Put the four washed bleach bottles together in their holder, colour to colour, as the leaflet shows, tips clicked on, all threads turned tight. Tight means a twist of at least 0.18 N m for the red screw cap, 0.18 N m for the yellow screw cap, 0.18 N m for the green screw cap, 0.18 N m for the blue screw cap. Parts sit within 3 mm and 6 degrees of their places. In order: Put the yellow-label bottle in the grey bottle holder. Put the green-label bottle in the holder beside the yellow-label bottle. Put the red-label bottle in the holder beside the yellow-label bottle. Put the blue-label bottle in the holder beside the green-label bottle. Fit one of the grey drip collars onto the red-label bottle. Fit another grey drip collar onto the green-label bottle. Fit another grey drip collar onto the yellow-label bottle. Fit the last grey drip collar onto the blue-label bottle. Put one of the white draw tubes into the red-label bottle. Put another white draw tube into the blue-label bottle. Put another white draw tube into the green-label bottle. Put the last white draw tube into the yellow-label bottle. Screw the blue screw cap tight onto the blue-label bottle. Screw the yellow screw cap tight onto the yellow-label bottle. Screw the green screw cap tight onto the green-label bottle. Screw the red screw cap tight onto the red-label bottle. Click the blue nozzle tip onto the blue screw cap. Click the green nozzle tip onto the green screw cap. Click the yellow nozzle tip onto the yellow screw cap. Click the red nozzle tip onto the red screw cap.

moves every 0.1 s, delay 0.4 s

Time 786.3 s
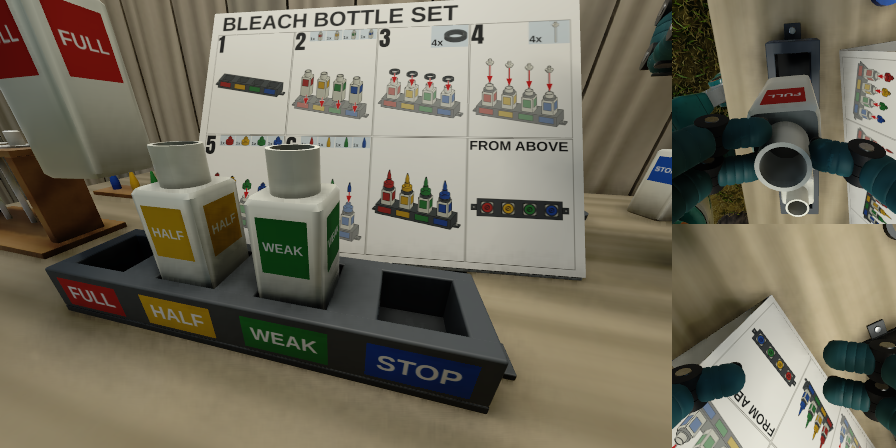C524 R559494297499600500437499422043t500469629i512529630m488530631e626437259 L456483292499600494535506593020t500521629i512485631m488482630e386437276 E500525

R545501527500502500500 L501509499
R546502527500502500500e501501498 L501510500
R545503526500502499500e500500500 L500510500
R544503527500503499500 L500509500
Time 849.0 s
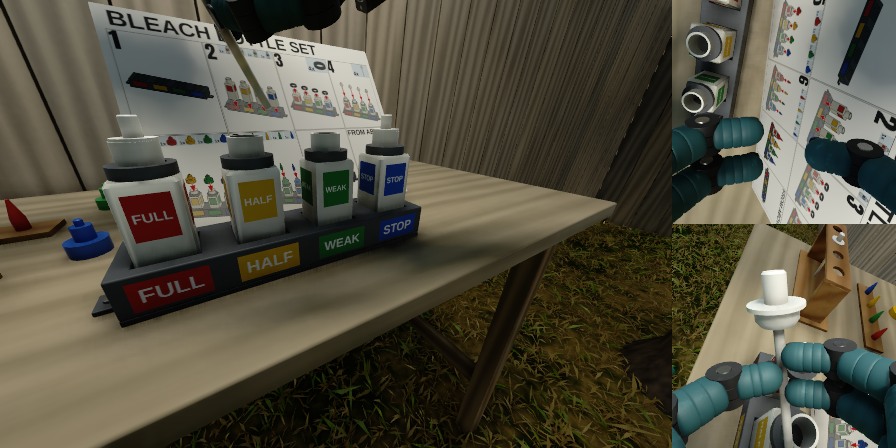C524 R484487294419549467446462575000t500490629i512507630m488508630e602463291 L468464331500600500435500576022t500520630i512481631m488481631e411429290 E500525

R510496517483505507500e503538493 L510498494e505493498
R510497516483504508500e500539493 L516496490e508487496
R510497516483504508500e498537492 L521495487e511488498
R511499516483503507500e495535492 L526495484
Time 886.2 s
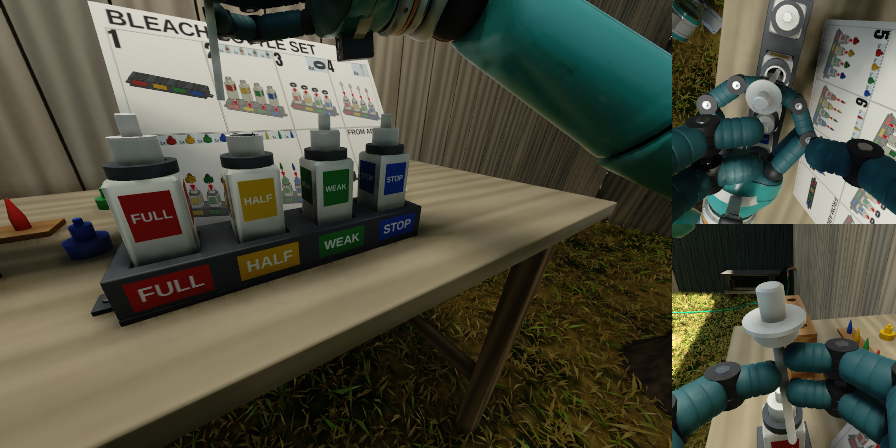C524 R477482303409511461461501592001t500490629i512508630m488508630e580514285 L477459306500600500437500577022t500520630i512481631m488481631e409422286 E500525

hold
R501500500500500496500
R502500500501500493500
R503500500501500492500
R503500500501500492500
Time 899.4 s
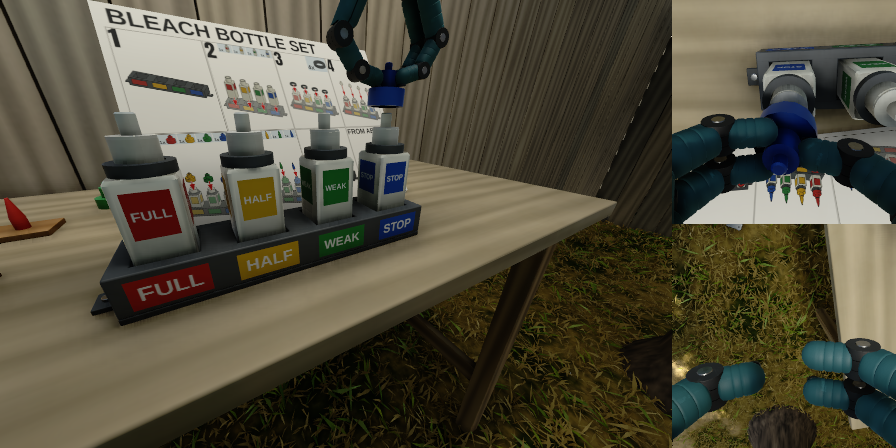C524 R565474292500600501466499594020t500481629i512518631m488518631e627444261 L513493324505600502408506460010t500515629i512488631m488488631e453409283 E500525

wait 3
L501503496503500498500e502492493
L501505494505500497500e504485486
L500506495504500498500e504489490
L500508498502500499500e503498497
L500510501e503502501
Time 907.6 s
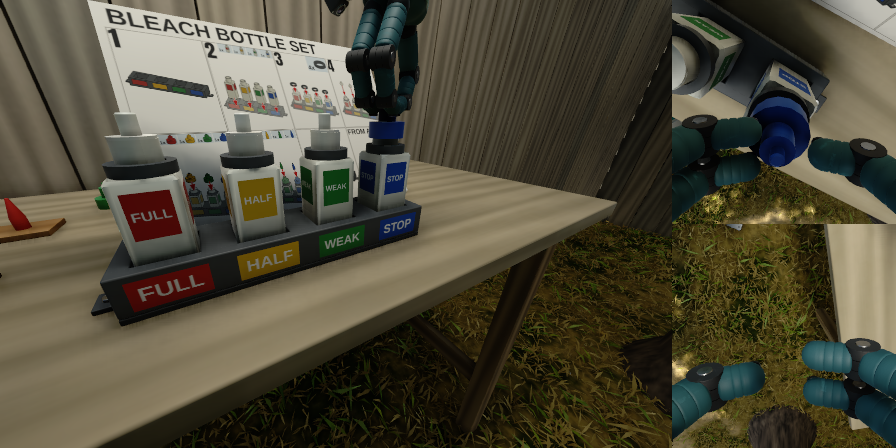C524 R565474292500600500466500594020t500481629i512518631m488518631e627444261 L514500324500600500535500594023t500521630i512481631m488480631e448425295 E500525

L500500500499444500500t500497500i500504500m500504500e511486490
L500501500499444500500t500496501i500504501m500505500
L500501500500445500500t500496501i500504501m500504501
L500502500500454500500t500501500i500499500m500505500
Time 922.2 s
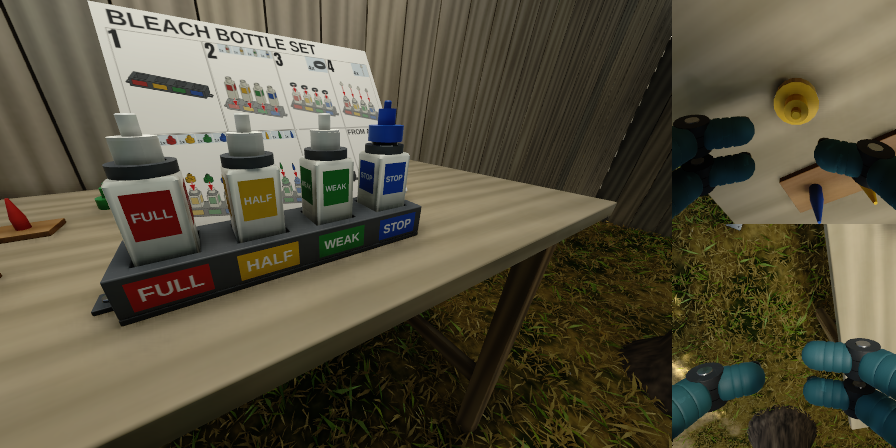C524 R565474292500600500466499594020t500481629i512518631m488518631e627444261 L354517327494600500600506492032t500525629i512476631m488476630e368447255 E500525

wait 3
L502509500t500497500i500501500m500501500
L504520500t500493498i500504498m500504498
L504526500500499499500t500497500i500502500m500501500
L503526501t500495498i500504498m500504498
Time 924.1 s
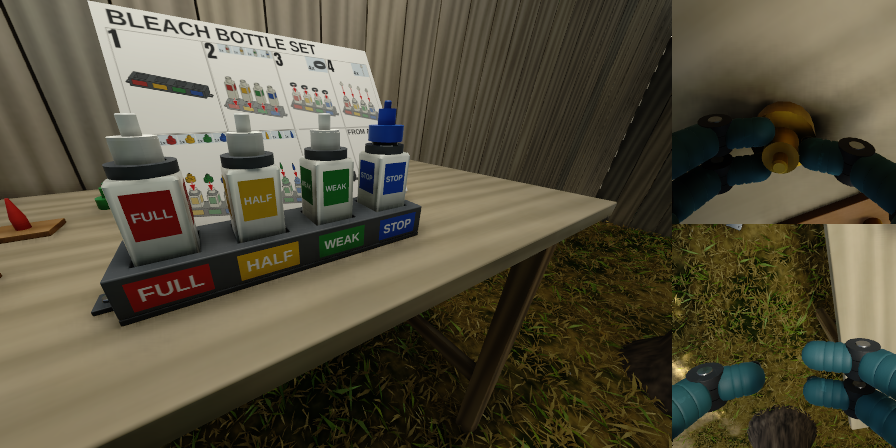C524 R565474292500600501466499594020t500481629i512518631m488518631e627444261 L356532328494600500600506493012t500516630i512487631m488487631e369451258 E500525

L503490500501492500500t500488494i500511495m500511495
L513483498501482499500
L524478496501472499500t500488493i500511494
L536476494501466499500e499487490
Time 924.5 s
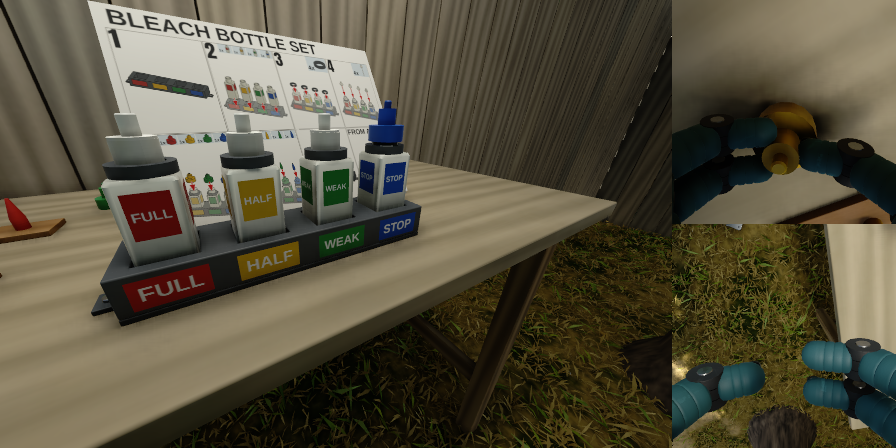C524 R565474292500600500466499594020t500481629i512518631m488518631e627444261 L356532328494600500600506494011t500515629i512488631m488487630e369451257 E500525

L545476492502463498500e499487490
L550476491502462498500e499489490
L550478489501462498500
L551479489500462498500
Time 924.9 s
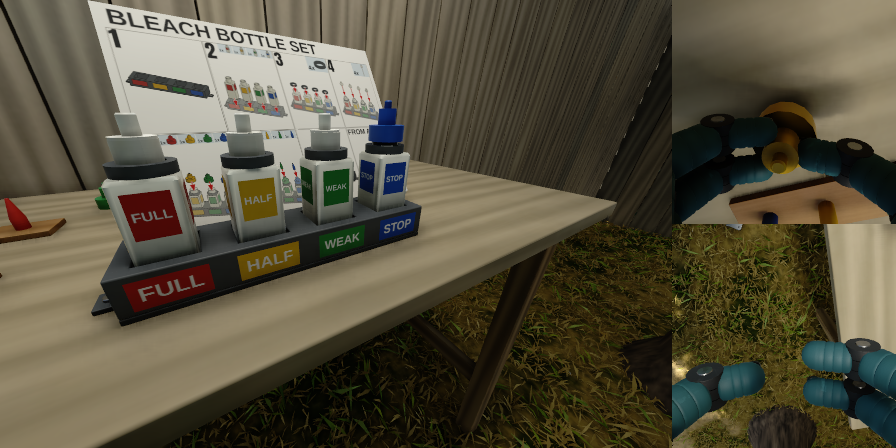C524 R565474292500600500466499594020t500481629i512518631m488518631e627444261 L366522326495600500595504532010t500515629i512488631m488487631e368447254 E500525

L550482488500462498500
L550483488500461498500
L550483488500461497500
L549485488500462497500
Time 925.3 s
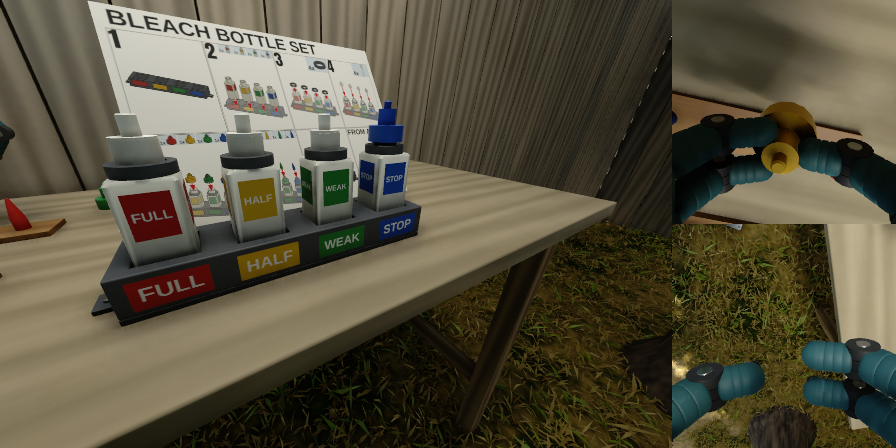C524 R565474292500600500466499594020t500481629i512518631m488518631e627444261 L384514322497600501569501573010t500515629i512488631m488487631e368443251 E500525

L549485488500462498500
L548485488500462498500e510490514
L548486489499462498500e512488517
L548486489499461498500e514490520
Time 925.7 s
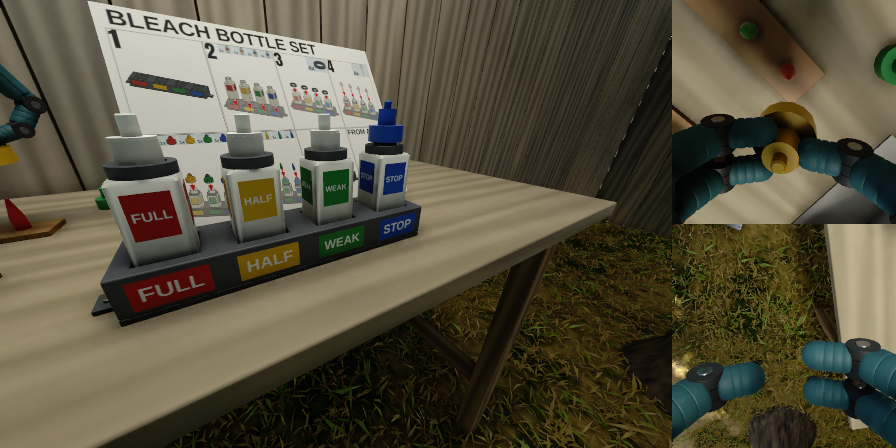C524 R565474292500600500466500594020t500481629i512518631m488518631e627444261 L406506317499600501519499598010t500515629i512488631m488487631e369441254 E500525

L549486490499461498500e517489522
L549487490499462498500e520488523
L550487491499462498500e523486524
L551488491499462498500e527485525
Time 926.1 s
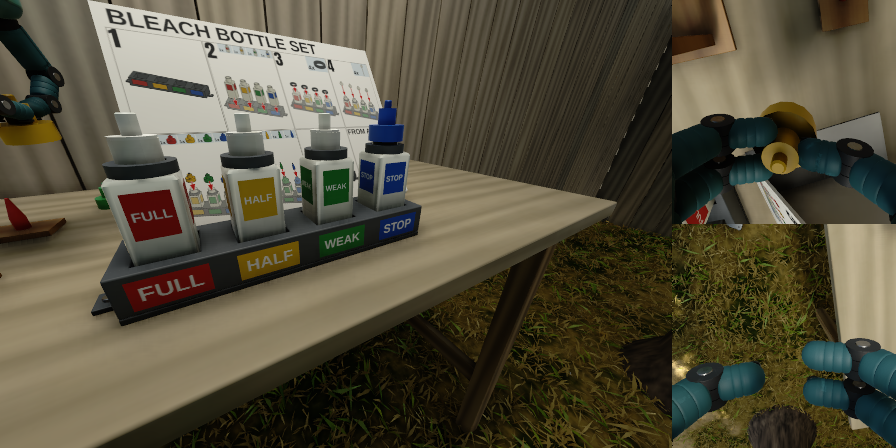C524 R565474291500600501466499594020t500481629i512518631m488518631e627444261 L427500312501600501464499593010t500515629i512488631m488487631e374437261 E500525

L552489492499462498500e530484525
L552491493498462497500e534484524
L549492494498463497500
L535496495499471498500
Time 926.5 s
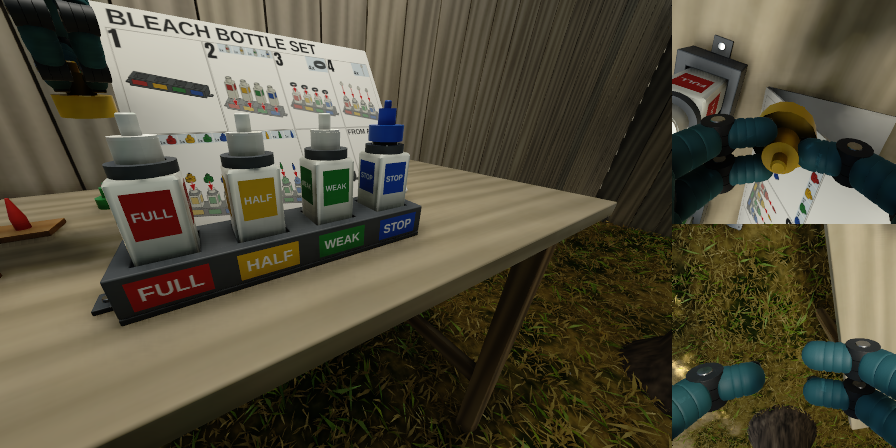C524 R565474292500600501466499594020t500481629i512518631m488518631e627444261 L448494308502600502419501559010t500515629i512488631m488487631e385431272 E500525

L522498497499480499500
L515501498499486499500e516485501
L514501499499487499500t500489494i500511493m500511493e524462488
L513500499500486499500e533448478
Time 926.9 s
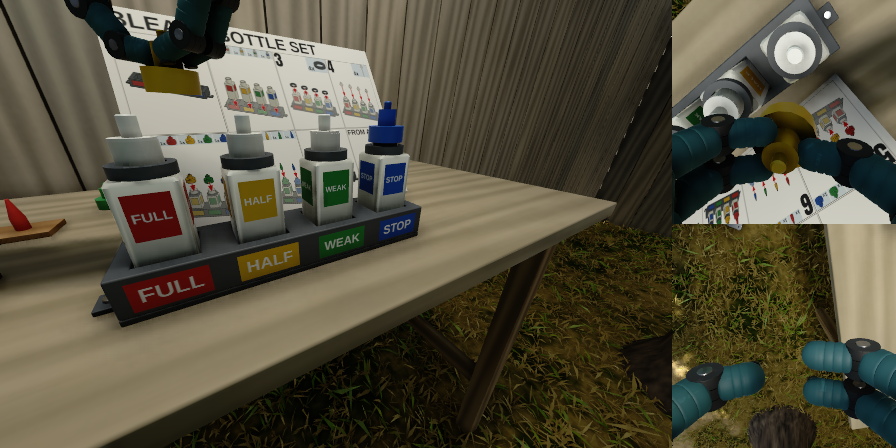C524 R565474292500600500466500594020t500481629i512518631m488518631e627444261 L470491305504600501400504509010t500515629i512488631m488487631e398424280 E500525

L509502500501487499500e533454477
L504508501500489499500e528468482
L500508502500493500500e518483490
hold
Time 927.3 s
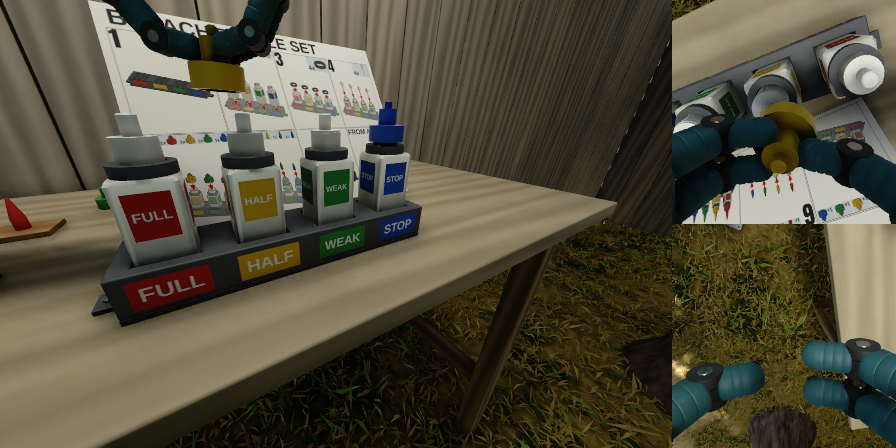C524 R565474292500600500466500594020t500481629i512518631m488518631e627444261 L477491304505600501401505486010t500515629i512488631m488487631e409410277 E500525

hold
hold
hold
L501503498500500498500
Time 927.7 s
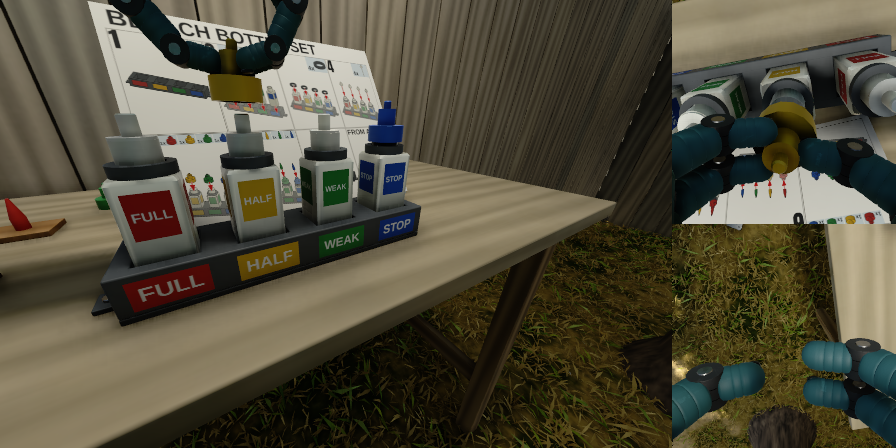C524 R565474292500600500466500594020t500481629i512518631m488518631e627444261 L479493304506600502404506473010t500515629i512488631m488487631e417401272 E500525

L501506497500500496500
L500509498e499500500
L499510500e504498500
L500509501
L500508500
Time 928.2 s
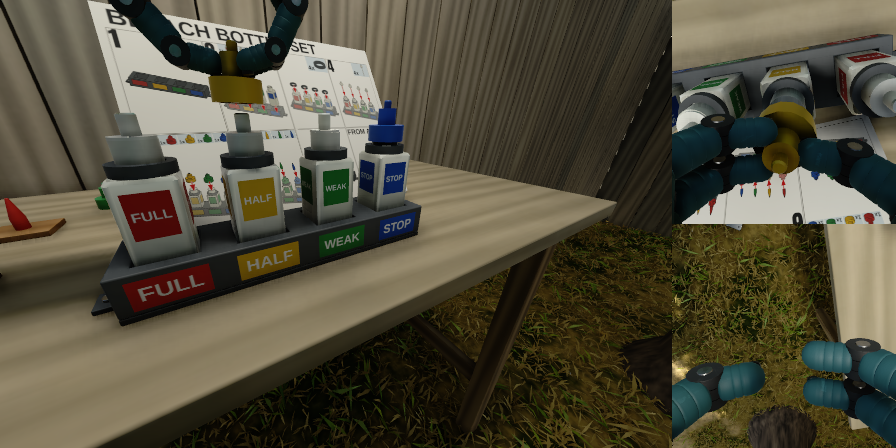C524 R565474292500600501466499594020t500481629i512518631m488518631e627444261 L479494303508600502404509473010t500515629i512488631m488487631e416402272 E500525

L500507500
L500506500
hold
hold
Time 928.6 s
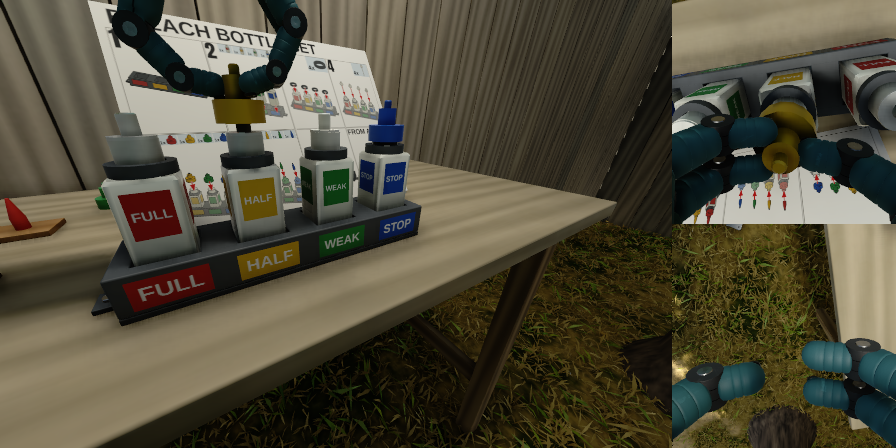C524 R565474292500600500466499594020t500481629i512518631m488518631e627444261 L479498303509600502404509473010t500515629i512488631m488487631e418402273 E500525

hold
L500502500e503497498
L500503500501502500500e502499500
L500503499500514500500e490512509
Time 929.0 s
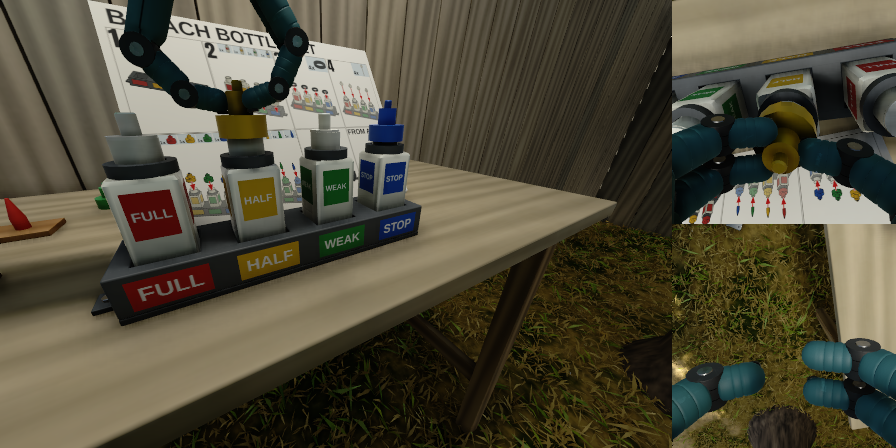C524 R565474292500600501466499594020t500481629i512518631m488518631e627444261 L479500303509600502404509473010t500515629i512488631m488487631e418402273 E500525

L500501499499528500500e479525517
L500501500500542502500e479533521
L500501500501551503500
L500501499501555504500
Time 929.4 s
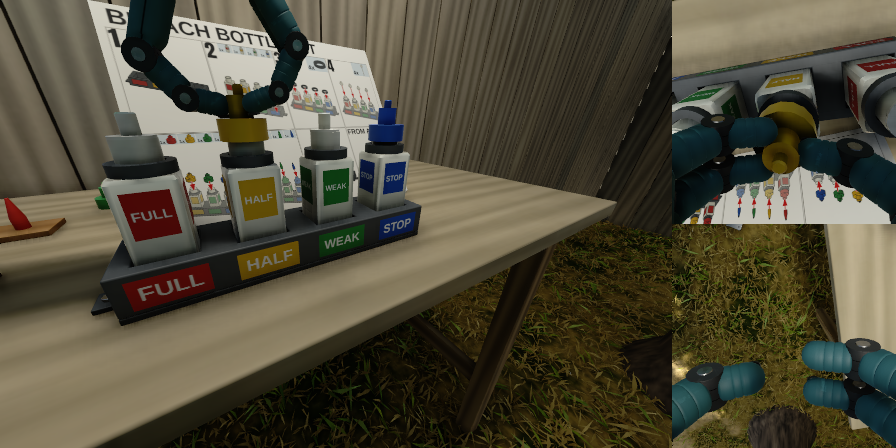C524 R565474292500600501466499594020t500481629i512518631m488518631e627444261 L479501303509600501402509481010t500515629i512488631m488487631e417404275 E500525

L501501499502556504500
L500501499503556503500
L500501499503556502500e500508506
L500501500503556501500
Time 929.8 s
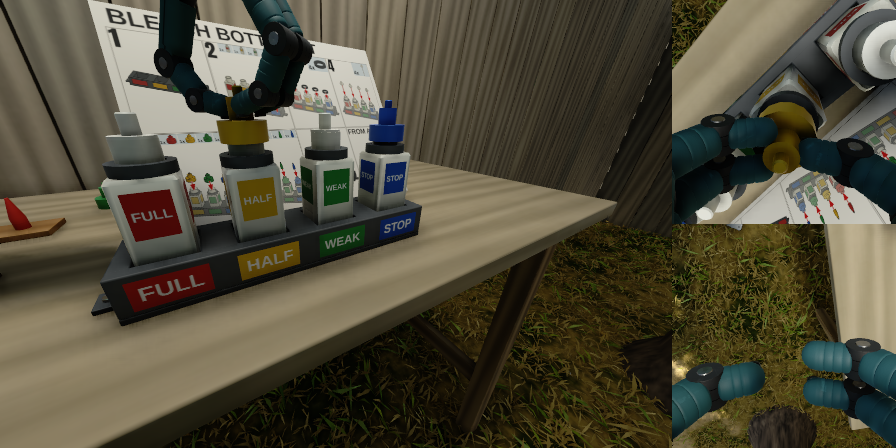C524 R565474292500600500466499594020t500481629i512518631m488518631e627444261 L479501303505600497413505550010t500515629i512488631m488488630e412415282 E500525

L500501500501556500500
L499501500500556500500e495510504
L499501500500556500500
L500501499501556500500
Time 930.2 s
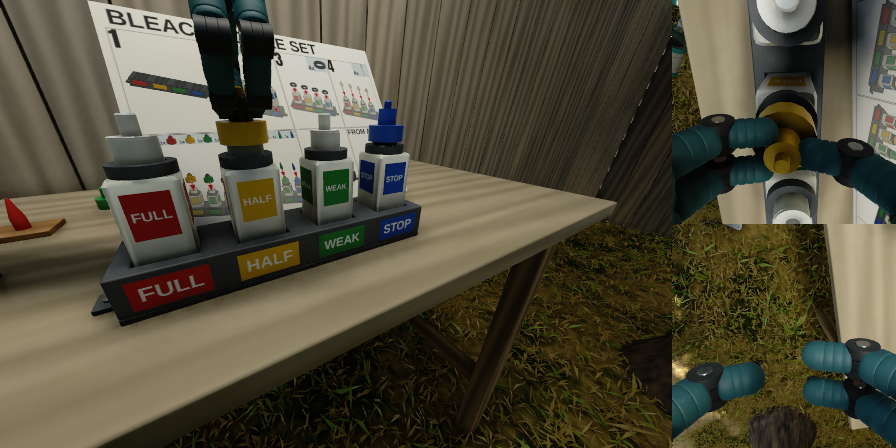C524 R565474292500600501466499594020t500481629i512518631m488518631e627444261 L479501303500600500479500598010t500515630i512488631m488488630e411419285 E500525

L500501499501557500500e496510504
L500502500500557499500
L501502500500556499500e497510504
L501501500500556500500
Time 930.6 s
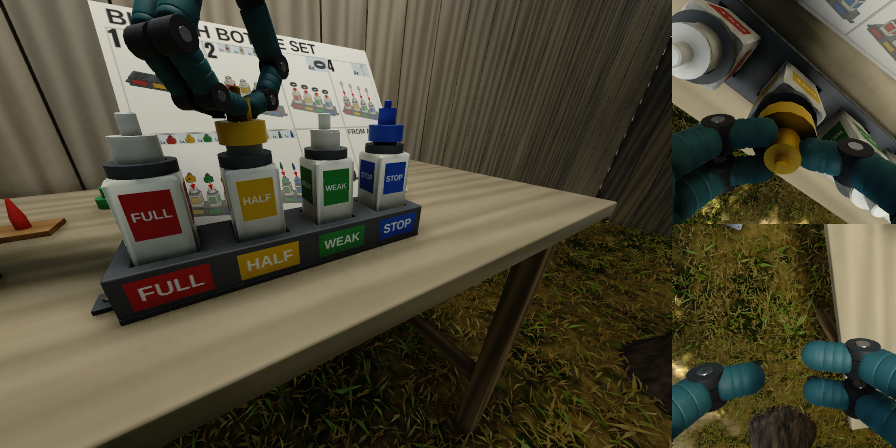C524 R565474292500600500466499594020t500481629i512518631m488518631e627444261 L479501303500600500558500581010t500515630i512488630m488488630e409424287 E500525

L500501500500556500500
L500502500500556499500e498509503
L500502500500556499500
L501501499500557499500
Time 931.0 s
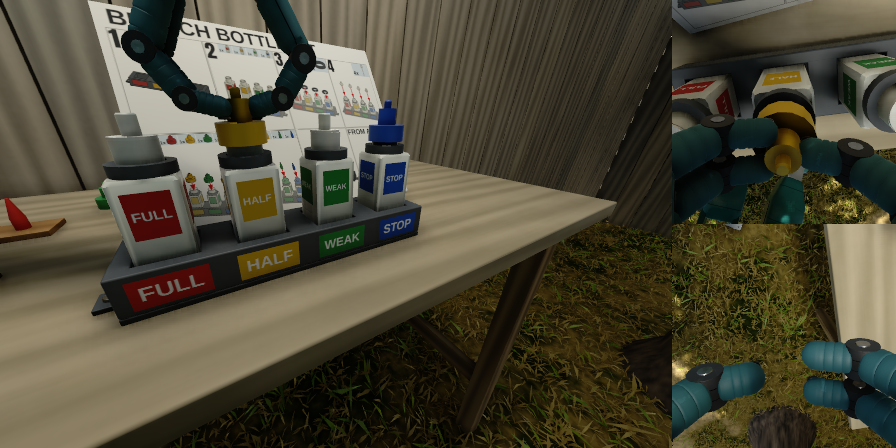C524 R565474292500600501466499594020t500481629i512518631m488518631e627444261 L479501303499600500599501511010t500516630i512488630m488488630e408428289 E500525

L501501499500556499500e498510503
L501501499500556499500
L500501499499556500500e499508503
L500501499499556500500
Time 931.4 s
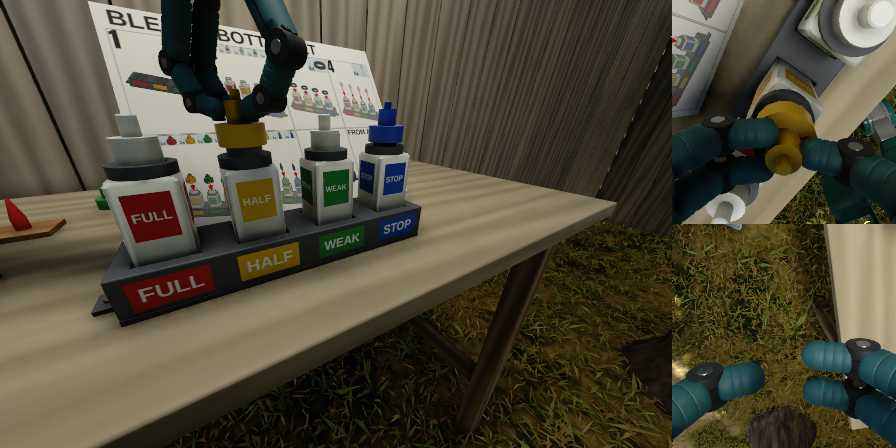C524 R565474292500600500466499594020t500481629i512518631m488518631e627444261 L479501303499600500575501434010t500516630i512489630m488488630e407433290 E500525

L501502499499556499500
L501501499500556499500e498508502
L500501499500555500500t500491495i500508496m500508496
L500501499500547500500t500497499i500503499m500503499
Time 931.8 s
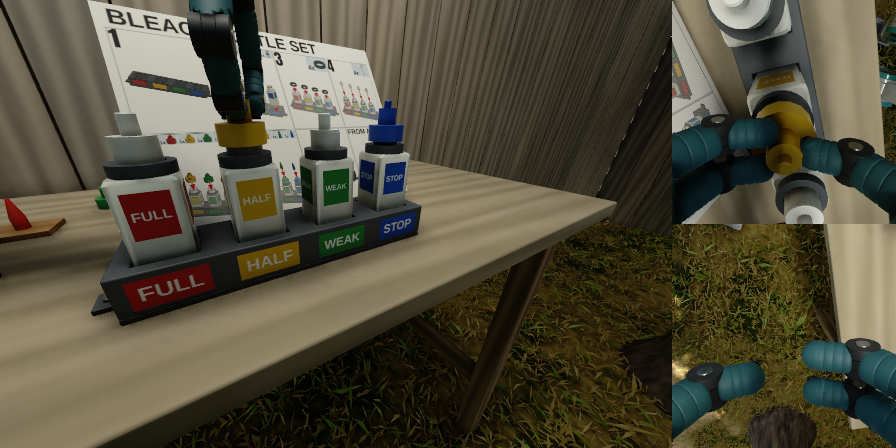C524 R565474292500600501466499594020t500481629i512518631m488518631e627444261 L479501303499600500501500400011t500516630i512489630m488488630e406436291 E500525

L500501499499536500500t500501500i500499500m500499500
L500501499499521500500t500502500i500498500m500498500e501502501
Lt500504500i500497500m500496500
Lt500505500i500496500m500495500
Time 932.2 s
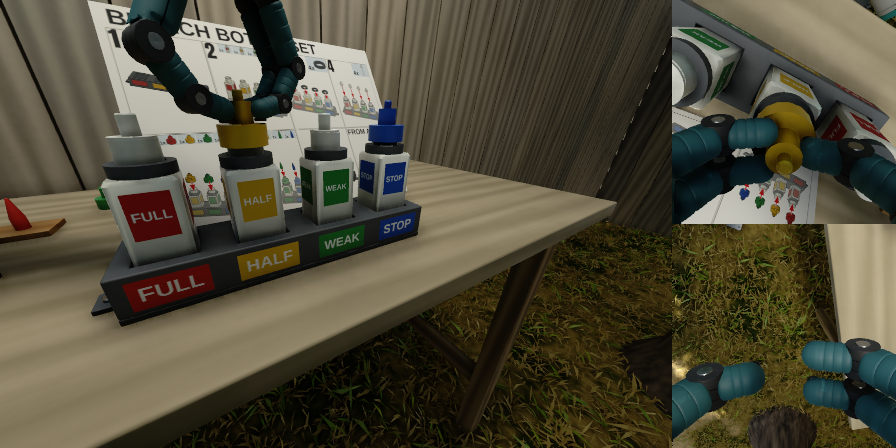C524 R565474292500600500466499594020t500481629i512518631m488518631e627444261 L479501303500600501430501428011t500516630i512488630m488488630e406440292 E500525

Li500493500m500494501
Lt500502499
hold
Lm500499500
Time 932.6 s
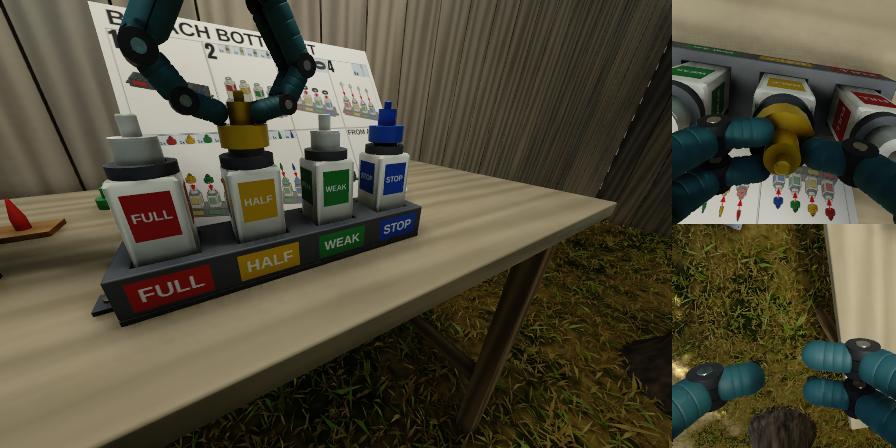C524 R565474292500600501466499594020t500481629i512518631m488518631e627444261 L479502303500600500418500443018t500520630i512485631m488484630e406441293 E500525

L500500501500498500500
L499498502500486500500
L498497503500472500500
L498497502500458500500e501492497
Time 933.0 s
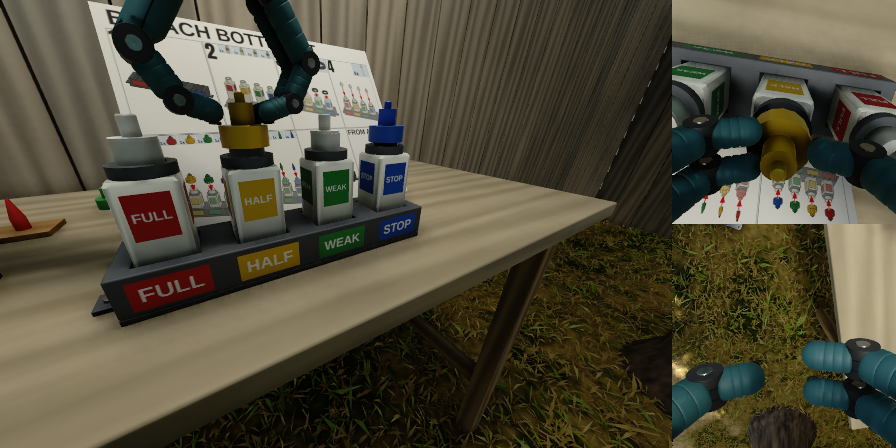C524 R565474292500600500466499594020t500481629i512518631m488518631e627444261 L479502303500600500418500442025t500522629i512480631m488480631e406441293 E500525

L500499501500449501500
L501499501500445501500e502491498
L500500500500444500500
L500500500500445500500e501489496
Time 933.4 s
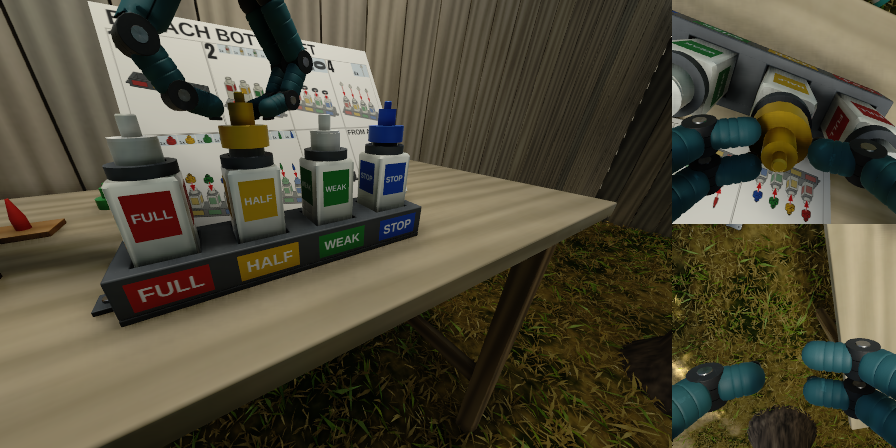C524 R565474292500600500466500594020t500481629i512518631m488518631e627444261 L478501304500600500446500416025t500522629i512480631m488480631e406439292 E500525

L500501500500444500500
L501499501500444500500
L500500500500444500500e502491497
L500500500500444500500
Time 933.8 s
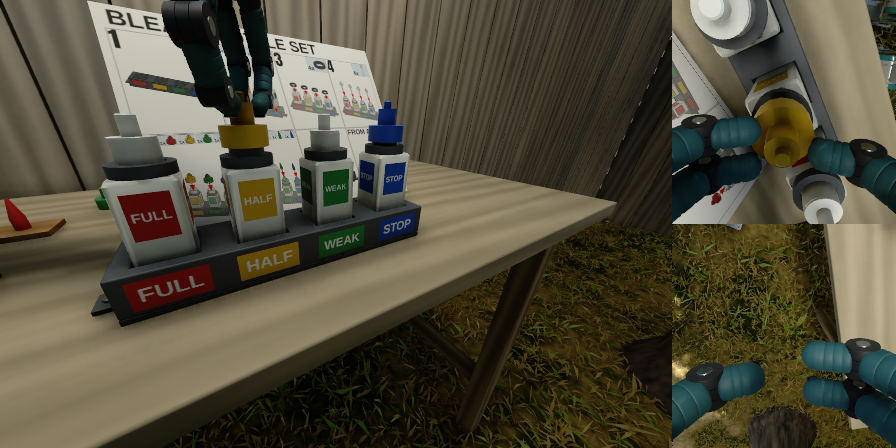C524 R565474292500600500466500594020t500481629i512518631m488518631e627444261 L478501304500600500525500403025t500522629i512480631m488480631e406435291 E500525

L500500501500445500500
L500500501499444500500e504491497
L500500501499444500500
L500500500500444501500
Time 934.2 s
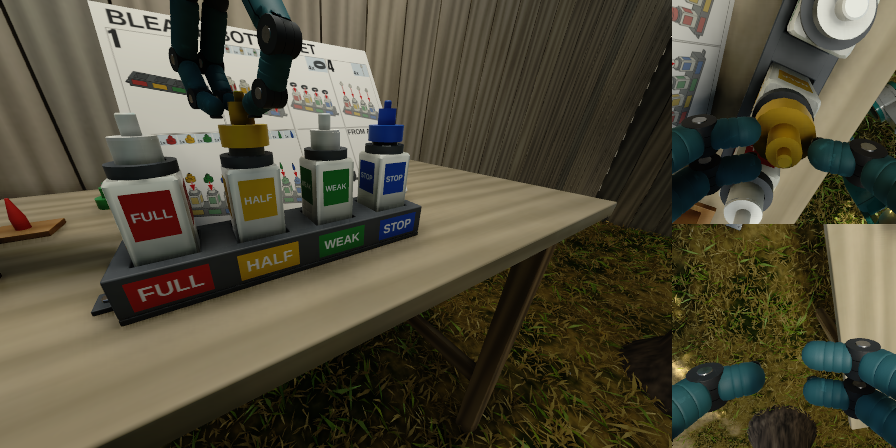C524 R565474292500600501466499594020t500481629i512518631m488518631e627444261 L479501304500600500588500453025t500522629i512480631m488480631e407431289 E500525

L500500500500444501500e504488496
L500500501500444500500
L500499501500444500500t500499500
L499500500500444500500t500497499i500502499m500502499e504489495
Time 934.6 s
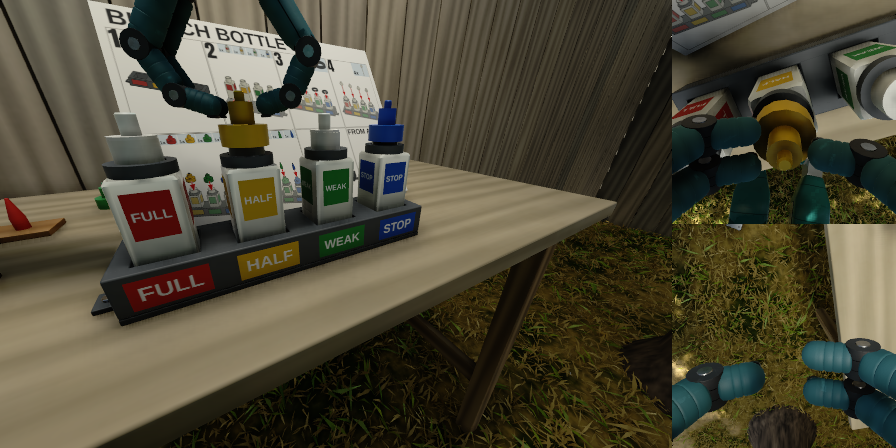C524 R565474292500600500466499594020t500481629i512518631m488518631e627444261 L479501304500600500594500534025t500522629i512480631m488480631e408427288 E500525

L499500500500444500500t500498500i500502500m500502500
L500500500500444500500t500497499i500503499m500503499
L500500500500444500500t500494497i500505498m500505498e506488495
L499500500500444500500t500501500i500500501m500500501
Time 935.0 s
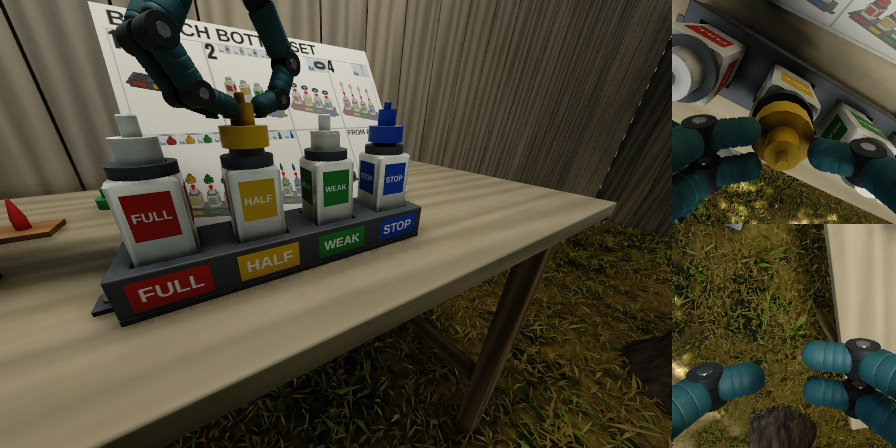C524 R565474292500600500466500594020t500481629i512518631m488518631e627444261 L479501304500600500537500593024t500521629i512480630m488480631e410423286 E500525

L499500500500444500500t500499500i500501500m500501500
L499501500499444500500t500497499i500503499m500503499e507488494
L500501500500446500500t500492497i500507497m500507497
L500501500500454500500t500499502i500502501m500502501
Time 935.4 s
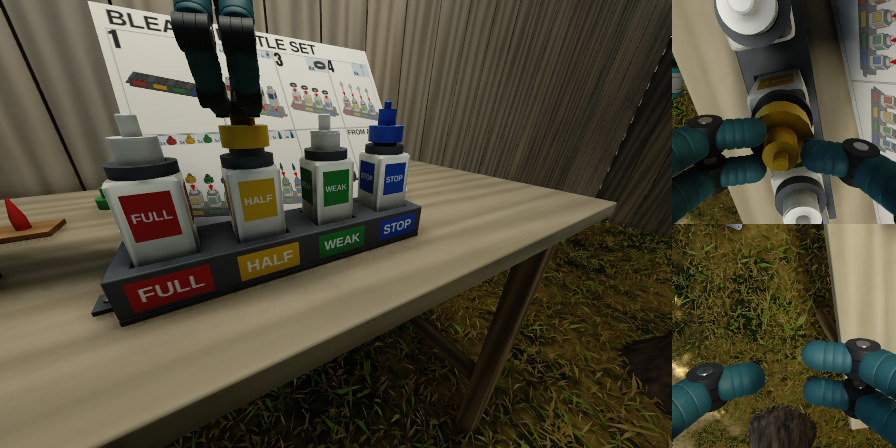C524 R565474292500600501466499594020t500481629i512518631m488518631e627444261 L478501304500600501457500590016t500517627i512484629m488484629e412418284 E500525

L500500500500464500500t500502502i500499501m500499501
L499500500500480500500t500499500i500501500m500502499
L500500500500493500500t500494496i500504498m500505497
Lt500493496i500505497m500506497
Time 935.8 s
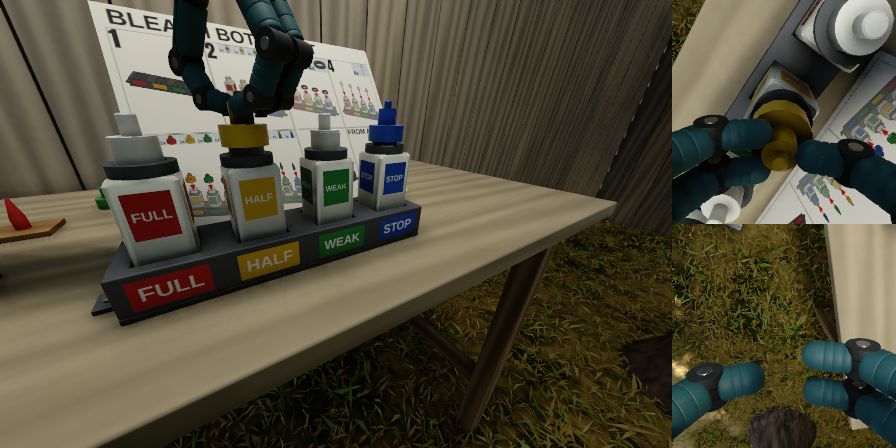C524 R565474292500600501466499594020t500481629i512518631m488518631e627444261 L478501304500600500404500527013t500515628i512486630m488485630e415413282 E500525

Lt500492497i500506498m500507498
L500500500500503500500t500493497
L500500501500515500500m500507497
L500500501500529500500i500507497m500508497
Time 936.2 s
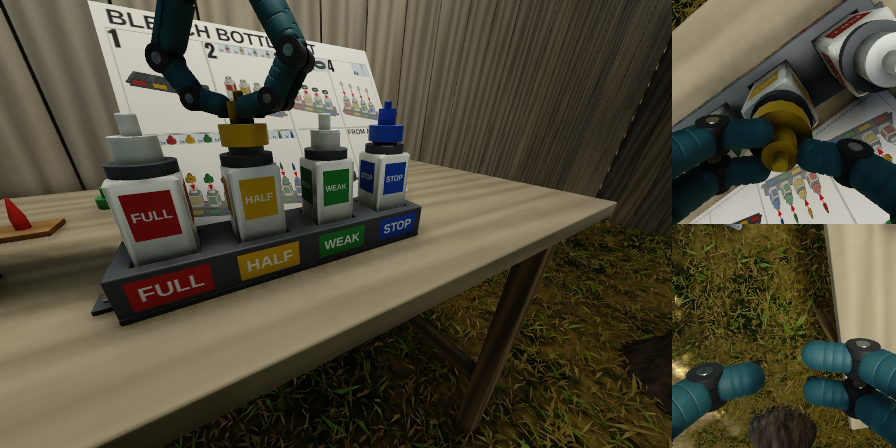C524 R565474292500600500466499594020t500481629i512518631m488518631e627444261 L478501304500600500401500515012t500514628i512486629m488485630e415412281 E500525

L500501500500543500500e495508504
L500501500500552500500
R500500500 L500501500500556501500
L500501500500557501500
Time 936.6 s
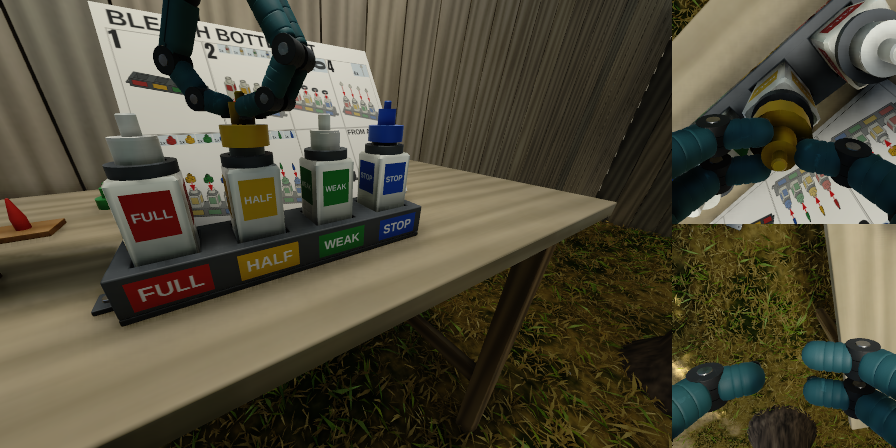C524 R565474292500600501466499594020t500481629i512518631m488518631e627444261 L478501304500600500407500537011t500514628i512486630m488486630e414413282 E500525

L500501500500558500500e495510505
L500501500500558500500
L500501500500557500500
L500501500500557500500
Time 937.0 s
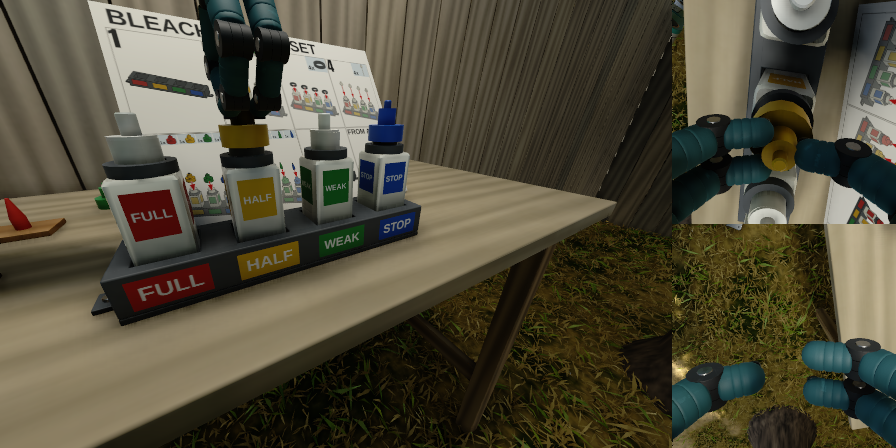C524 R565474292500600501466499594020t500481629i512518631m488518631e627444261 L479501304500600500462500593011t500514628i512486630m488486630e412419285 E500525

L500501500501558500500e496510504
L500501499501558499500
L500501499500558500500e497510504
L500501500500557500500
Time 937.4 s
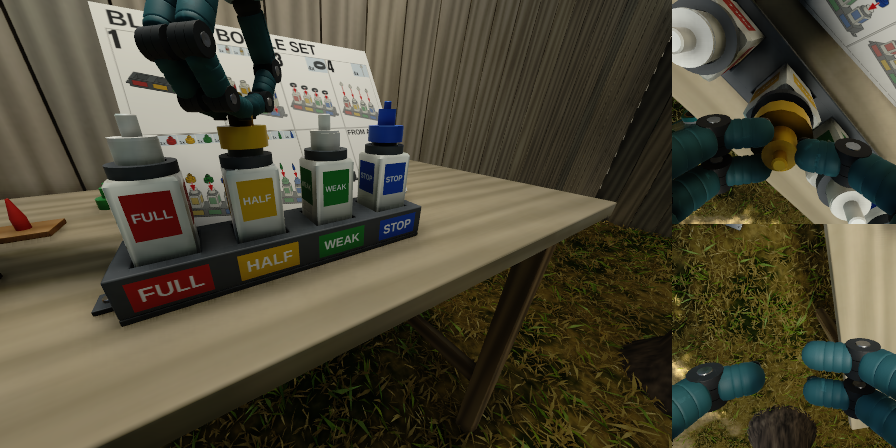C524 R565474292500600500466499594020t500481629i512518631m488518631e627444261 L479501304500600500555500584011t500514628i512486630m488486630e410424287 E500525

L500501500500558500500e497508503
L500501499500557499500
L500501499500558499500
L500501500500557499500e498509503
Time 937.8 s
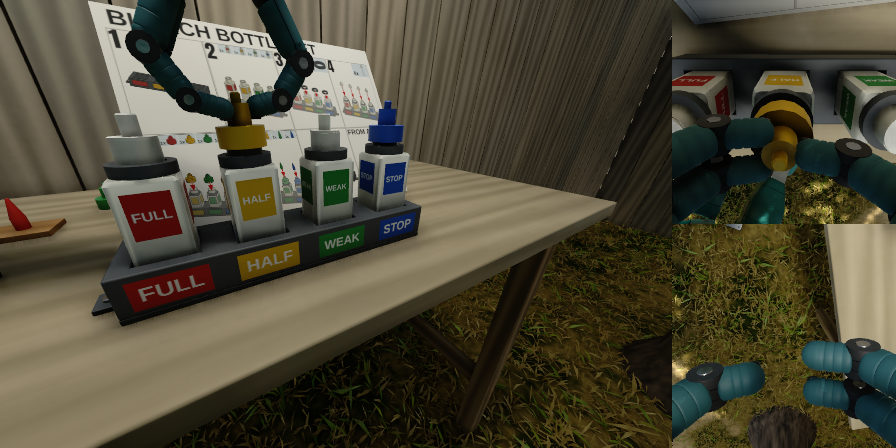C524 R565474292500600501466499594020t500481629i512518631m488518631e627444261 L479501304500600500597500524011t500514628i512487630m488486630e408428289 E500525

L500502500500558500500
L500501499500558500500
L500501499500557499500e497508502
L500502500500557499500
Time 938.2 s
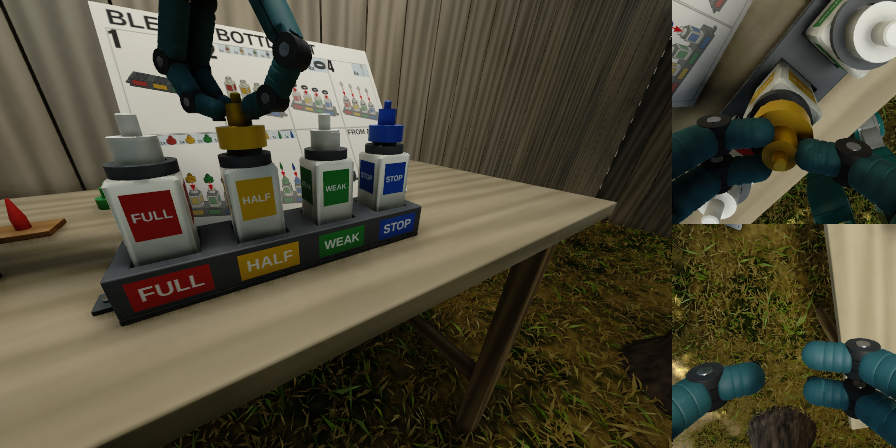C524 R565474292500600501466499594020t500481629i512518631m488518631e627444261 L479501304500600500575500434011t500514629i512487630m488486630e407432290 E500525

L500501500500558499500
L499501500500557500500e498508502
L499501500500558500500
L500501500500556500500t500495498i500505497m500505497e500506502
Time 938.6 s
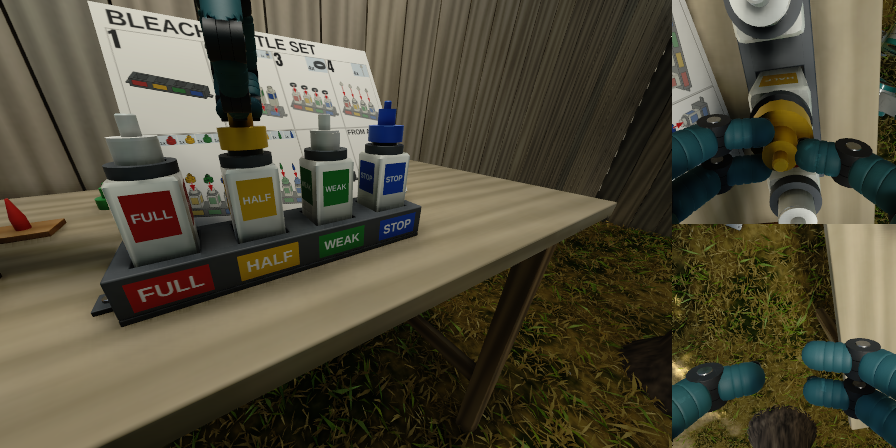C524 R565474292500600501466499594020t500481629i512518631m488518631e627444261 L479502304500600500510500400011t500514629i512487630m488486630e406436291 E500525

L500501500499548499500t500498499i500502499m500502499
L500501500499537500500t500501500i500499500m500499500
L499501500500521500500t500502500i500498500m500498500
Lt500504500i500497500m500496500
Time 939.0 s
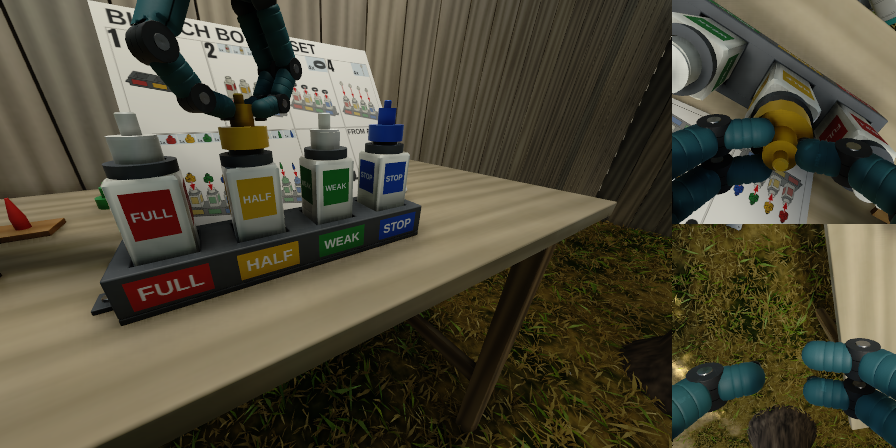C524 R565474292500600501466499594020t500481629i512518631m488518631e627444261 L478501304500600501432500427011t500514629i512487630m488486630e406439292 E500525

L500500500500501500500t500505500i500495500m500495500
Lt500505500i500495500m500495500
Lm500497500
L500500500500498500500t500503500i500497500m500497500
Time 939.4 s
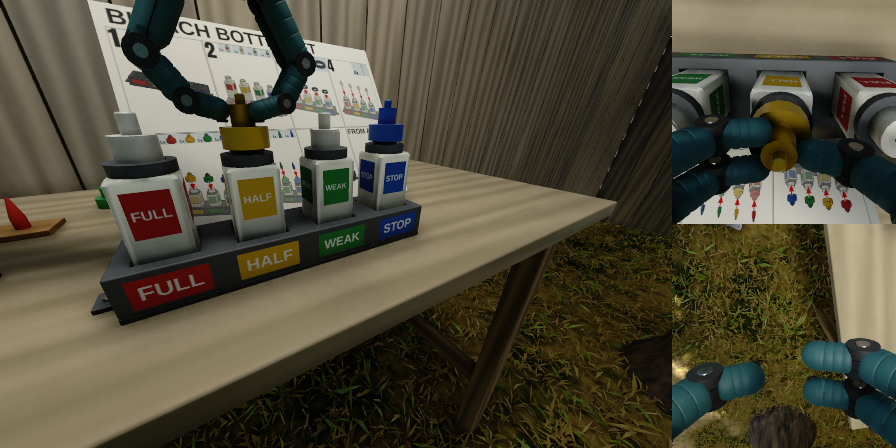C524 R565474292500600501466499594020t500481629i512518631m488518631e627444261 L478502304500600500411500455015t500517629i512485630m488484630e405441293 E500525

L502499499500486500500t500510501i500490500m500490500
L503498499500471500500
L502499499500458500500e502491498
L501500500500448500500t500503500
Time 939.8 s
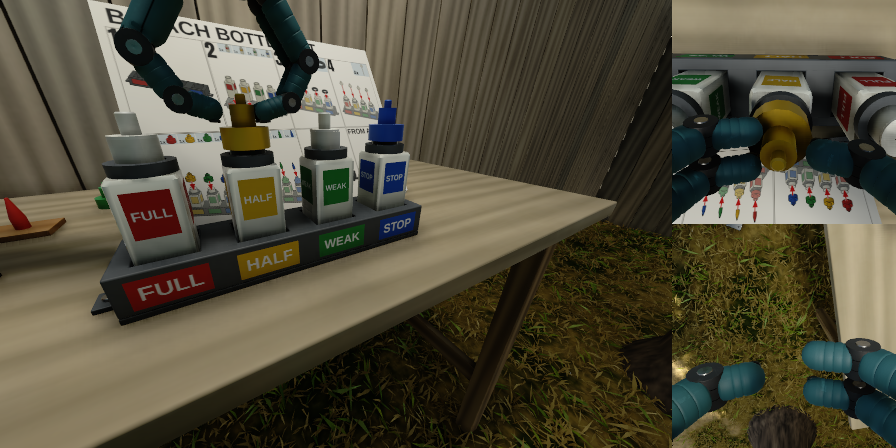C524 R565474292500600501466499594020t500481629i512518631m488518631e627444261 L478502304500600500411500454025t500521629i512480630m488480630e405441293 E500525

L500500501500445500500
L500500501499443501500i500499500e502491498
L500500501499443500500
L500500501500444500500
